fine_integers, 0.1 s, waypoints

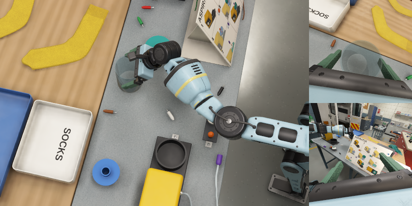R 308 -340 374, 72 63 -29, 69 -61 39, 110. L 792 221 96, 61 24 -75, 37 -93 1, 110. Base. Camera 381 831 1638, 16 -33 -93, -90 -43 -1
30840,-33997,37384,-20129,-12874,-17508,11000,79232,22133,9614,-27765,-5393,-10424,11000,0,0,0

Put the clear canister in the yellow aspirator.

30833,-33969,37393,-20126,-12876,-17510,11000,79199,22154,9547,-27742,-5438,-10409,8600,-25,-19,0
